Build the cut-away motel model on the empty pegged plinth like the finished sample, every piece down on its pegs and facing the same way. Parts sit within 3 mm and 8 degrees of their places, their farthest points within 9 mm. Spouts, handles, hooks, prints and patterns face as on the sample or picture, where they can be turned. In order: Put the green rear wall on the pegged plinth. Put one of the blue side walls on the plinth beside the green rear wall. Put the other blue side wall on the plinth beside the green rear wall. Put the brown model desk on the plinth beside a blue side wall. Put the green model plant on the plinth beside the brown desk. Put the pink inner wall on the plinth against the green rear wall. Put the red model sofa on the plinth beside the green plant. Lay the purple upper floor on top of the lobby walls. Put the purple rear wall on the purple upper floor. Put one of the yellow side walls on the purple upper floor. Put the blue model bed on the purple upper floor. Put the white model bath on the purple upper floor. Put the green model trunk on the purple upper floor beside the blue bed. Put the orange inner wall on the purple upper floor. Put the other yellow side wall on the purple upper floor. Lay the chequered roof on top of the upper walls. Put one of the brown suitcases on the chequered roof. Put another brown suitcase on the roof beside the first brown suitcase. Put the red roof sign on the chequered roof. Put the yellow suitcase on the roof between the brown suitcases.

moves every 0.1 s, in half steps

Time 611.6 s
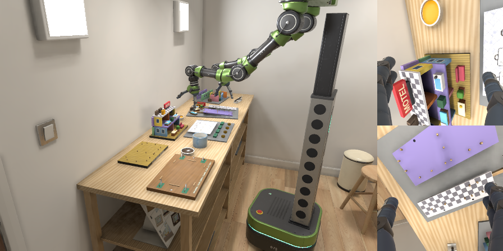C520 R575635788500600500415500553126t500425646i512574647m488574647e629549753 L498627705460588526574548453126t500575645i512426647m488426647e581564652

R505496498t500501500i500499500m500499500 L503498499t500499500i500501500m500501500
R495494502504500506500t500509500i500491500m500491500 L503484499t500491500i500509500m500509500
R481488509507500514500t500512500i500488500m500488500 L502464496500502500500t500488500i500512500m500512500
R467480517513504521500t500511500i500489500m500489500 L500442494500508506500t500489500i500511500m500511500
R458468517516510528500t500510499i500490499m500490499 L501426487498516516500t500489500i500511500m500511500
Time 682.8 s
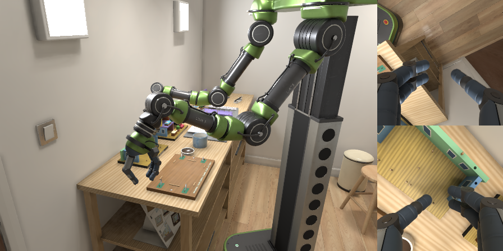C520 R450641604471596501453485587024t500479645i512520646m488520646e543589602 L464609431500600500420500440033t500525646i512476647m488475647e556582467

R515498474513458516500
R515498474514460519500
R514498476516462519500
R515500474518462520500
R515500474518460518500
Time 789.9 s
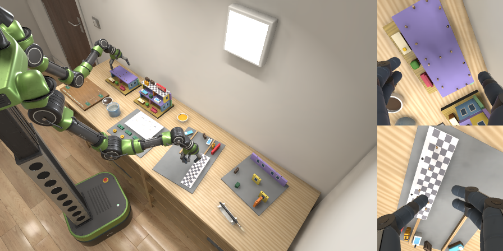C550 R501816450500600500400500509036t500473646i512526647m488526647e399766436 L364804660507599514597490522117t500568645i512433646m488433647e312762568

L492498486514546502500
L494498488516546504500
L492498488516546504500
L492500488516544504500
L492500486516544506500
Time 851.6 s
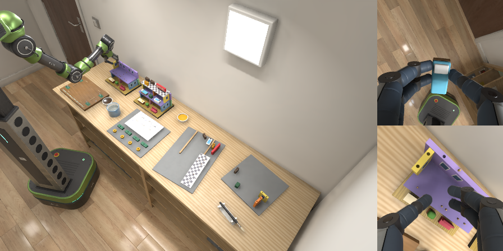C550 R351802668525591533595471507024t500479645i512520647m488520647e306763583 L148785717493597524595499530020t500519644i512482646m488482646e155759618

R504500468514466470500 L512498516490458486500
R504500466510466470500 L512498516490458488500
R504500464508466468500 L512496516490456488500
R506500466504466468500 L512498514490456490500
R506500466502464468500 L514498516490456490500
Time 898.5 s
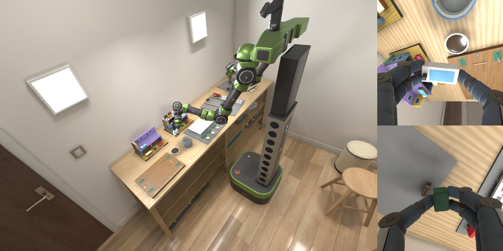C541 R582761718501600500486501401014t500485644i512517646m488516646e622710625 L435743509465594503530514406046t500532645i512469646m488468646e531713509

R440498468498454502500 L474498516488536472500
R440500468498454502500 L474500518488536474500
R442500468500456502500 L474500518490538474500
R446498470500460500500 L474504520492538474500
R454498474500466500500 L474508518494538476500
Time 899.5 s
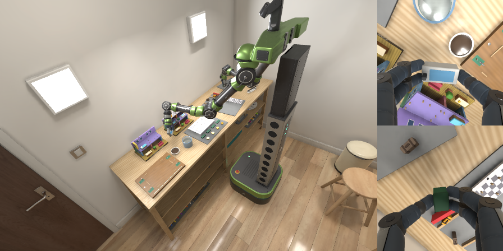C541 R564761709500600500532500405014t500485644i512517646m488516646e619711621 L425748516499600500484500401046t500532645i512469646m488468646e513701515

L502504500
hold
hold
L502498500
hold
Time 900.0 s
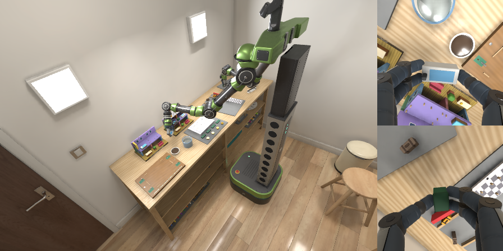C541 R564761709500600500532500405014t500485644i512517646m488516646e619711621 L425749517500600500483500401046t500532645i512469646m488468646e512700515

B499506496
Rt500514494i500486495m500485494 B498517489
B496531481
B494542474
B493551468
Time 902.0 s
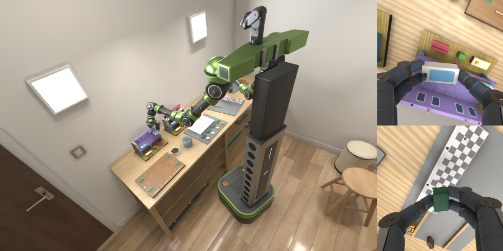C541 R575761671500600500505500400014t500485644i512517646m488516646e603711572 L389749524500600500457500410046t500532645i512469646m488468646e472700498

hold
hold
hold
hold
hold
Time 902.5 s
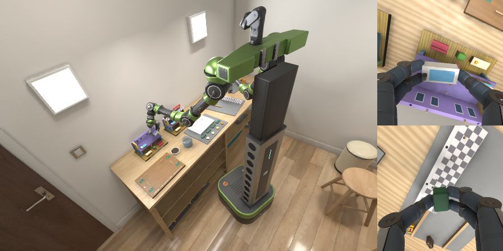C541 R574761671500600500505500400014t500485644i512517646m488516646e603711572 L389749523500600500457500410046t500532645i512469646m488468646e472700498

hold
L498498502500506500500
L494498508502512500500
L488500516502520500500
L484504520502526500500
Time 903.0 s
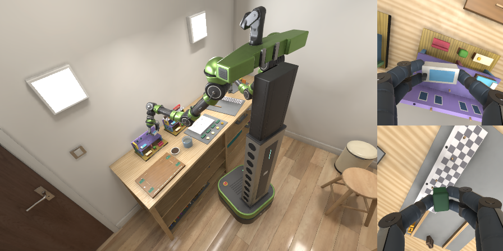C541 R574761671500600500505500400014t500485644i512517646m488516646e603711572 L387749525500600501450501413046t500532645i512469646m488468646e472700498

L480516524502530502500
L480530524502532502500
L482552520502528502500
L488566514502522502500
L494564508
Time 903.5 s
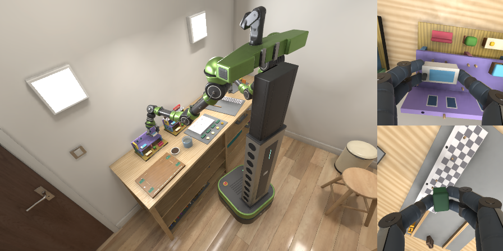C541 R574761671500600500505500400014t500485644i512517646m488516646e603711572 L383758530500600502434501425046t500532645i512469646m488468646e470698500

L498552504
L500530500
hold
hold
Rt500513495m500484493 L504498498
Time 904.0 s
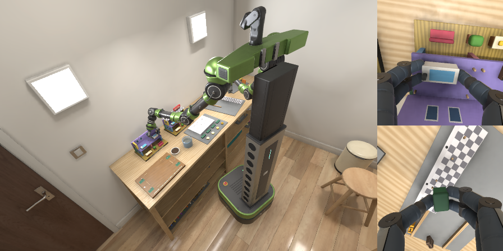C541 R574761671500600500505500400014t500485644i512517646m488516646e603711572 L383764530500600502433501426046t500532645i512469646m488468646e470698500

hold
hold
L504500500
L504504500502502500500
hold
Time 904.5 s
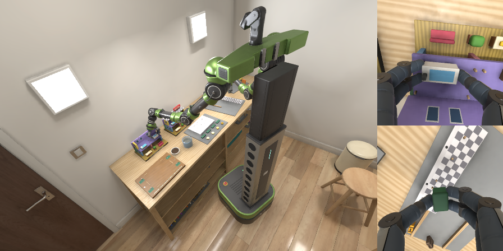C541 R574761671500600500505500400014t500484644i512516646m488516645e603711572 L383764530500600502433501426046t500532645i512469646m488468646e470698500

L502504498
L502504498
L502508498
L504512500
L504514498
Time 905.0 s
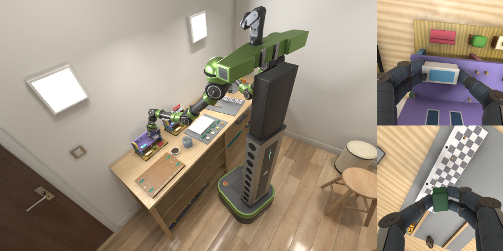C541 R574761671500600500505500400014t500484644i512516646m488516645e603711572 L383766530500600503433502426046t500532645i512469646m488469646e470698500

L506516498
L504512498
L504508498
Lt500495499i500503500
Li500504500
Lt500494499m500505499
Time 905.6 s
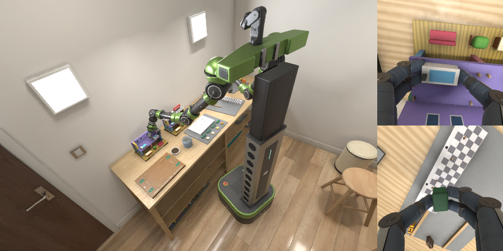C541 R574761671500600500505500400014t500484644i512516646m488515645e603711572 L383768530499600503433502426046t500532645i512469647m488469646e470698500

Li500505500
hold
Lt500497500i500502500m500502500
L502502498t500499500i500499500m500499500
Lt500502500i500498500m500498500
L502500498t500503500i500497500m500497500
Lt500504500i500496500m500496500
L502498498t500508500i500492500m500494500
L502488498t500509500m500494500
L502470498t500509501
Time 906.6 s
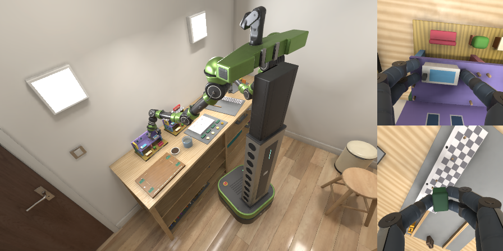C541 R574761671500600500505500400014t500484644i512516646m488516645e603711572 L383767530500600503433502426062t500541645i512461647m488461646e470698500

L502456498498500500500t500503501i500498500
L500452498496500500500t500499500
L502464500494500500500t500498500
L500478500
hold
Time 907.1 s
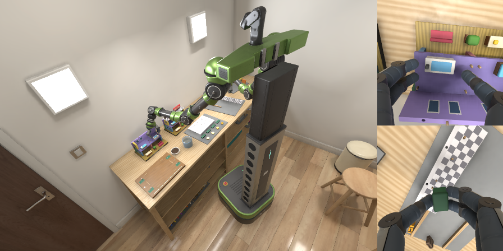C541 R574761671500600500505500400014t500484644i512516646m488516645e603711572 L383760530500600500433500426064t500542645i512460647m488460646e470698500

hold
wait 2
L504498498
Lt500492500i500508500m500508500
L504498498t500488500i500512500m500512500
L504500498t500488500i500512500m500512500
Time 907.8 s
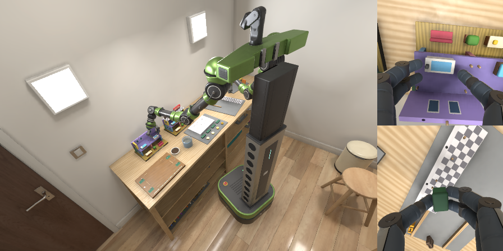C541 R574761671500600500505500400014t500484644i512516646m488516645e603711572 L383760530500600500433500426052t500535646i512466647m488466646e470698500

L504506498t500488500i500512500m500512500
L504512498t500488500i500513500m500512500
L504516498t500488500i500513500m500512500
L502516498t500488500i500513500m500512500
L504512498t500496499i500503499m500502500
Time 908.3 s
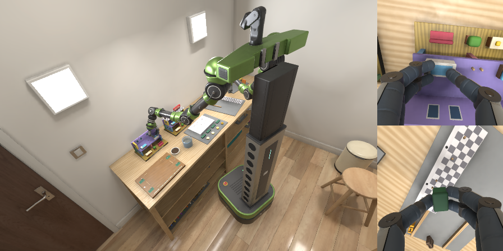C541 R574761671500600500505500400014t500484644i512516646m488515645e603711572 L383763530500600500433500426014t500516646i512484647m488485647e470698500

L504510498t500494498i500505498m500504499
Li500504498m500502499
L502502496t500497499m500502499
L500492496
L500484496
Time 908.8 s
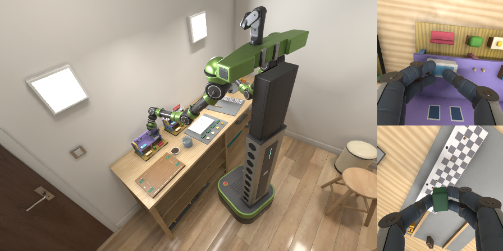C541 R574761671500600500505500400014t500484644i512516646m488515645e603711572 L383763530500600500433500426009t500512644i512486646m488486645e470698500

L500478498
L502480498t500498500i500503500m500502500
Lt500497499i500503499m500503499
L502492498t500500501i500501501m500502501
Lt500493497i500506498m500506498
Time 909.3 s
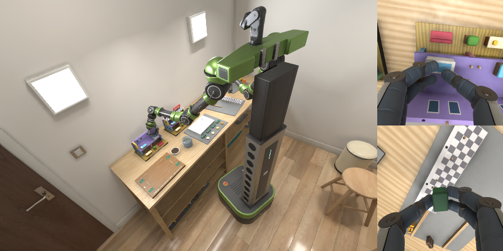C541 R574761671500600500505500400014t500484644i512516646m488515645e603711572 L383760530500600500433500426004t500511644i512489646m488489645e471698500

Lt500502502i500500502m500500502
Lt500496499i500504499m500503499
Lt500489495i500509496m500509497
Lt500503502i500498501m500499501
Lt500507503i500495502
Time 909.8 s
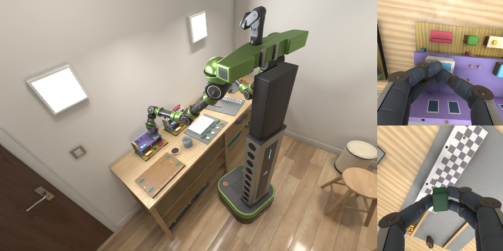C541 R574761671500600500505500400014t500484644i512516646m488515645e603711572 L383760530500600500433500426000t500506643i512493645m488493645e470698500

R502496498t500518493i500485494m500483493 L502494498t500511503i500491502m500491502
R502482498t500520491i500483493m500482492 L504478500t500510501i500491501m500491501
R500462498m500481492 L510458504500504500500
R494434498 L532442520500514500500
R486412498 L556440538500528500500i500498500
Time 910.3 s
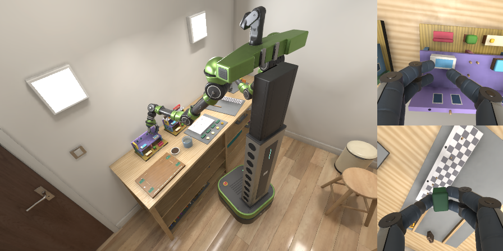C541 R573754671500600500505500400014t500485644i512516646m488515645e603711572 L385753532500600500430500429018t500518645i512483647m488483647e472699500

R472400496 L578454554500538500500
R458398492 L588470560500544500500
R438406488 L592486564500548500500
R420418486500498500500 L592494564500548500500
R404436482 L592498564500550500500
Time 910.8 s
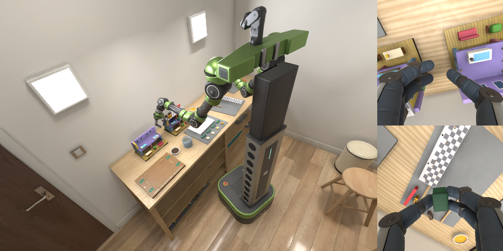C541 R562735669500600501505501400014t500485644i512516646m488515645e598707576 L404748545499600500410499456019t500519645i512483647m488483647e485708500

R396452480 L590500564500548498500
R396470478 L590500562500548498500
R404482480 L588498562500548498500
R420492482 L590498562502550500500
R440498486 L588498560502548500500
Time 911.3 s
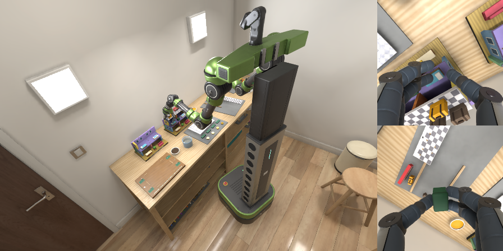C541 R541730666500600500506500400014t500485644i512516646m488515645e587703579 L422748558500600500400500490019t500519645i512483647m488483647e497713499

R466498490 L584500556502546500500
L576498552500542500500
L562500542500534500500
L546498532500526498500
L526500516
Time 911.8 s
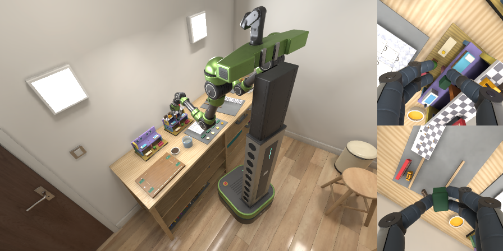C541 R538730665500600500506500400014t500485644i512516646m488515645e585702579 L436748568500600500401500517019t500519645i512483647m488483647e504715498

L512498506
L504498500
hold
hold
B500502503
B500507510
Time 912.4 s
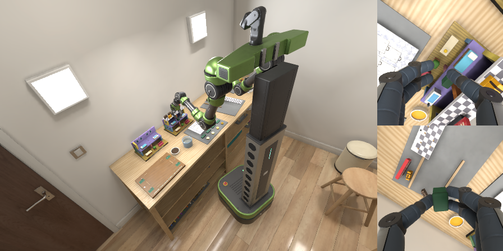C541 R537730665500600500506500400014t500485644i512516646m488515645e585702579 L436748568500600500402500517019t500519645i512483647m488483647e504715498

B501515522
B501524534
B502532546
R490496492 B501540556
B501545565
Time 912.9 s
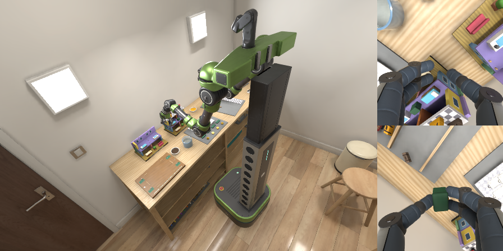C541 R497730648500600500521500402014t500485644i512516646m488515645e561702571 L412748537500600500400500502019t500519645i512483647m488483647e491715481

B501550572
B501553577
B500556581
B499557582
B500557583
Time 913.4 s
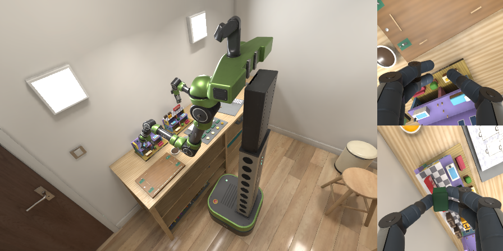C541 R433730601500600500548500412014t500485644i512516646m488515645e516702546 L382749471501600500403500474019t500519645i512483647m488483647e474715440

B500556580
B501553577
B500549571
B501543564
B501537554
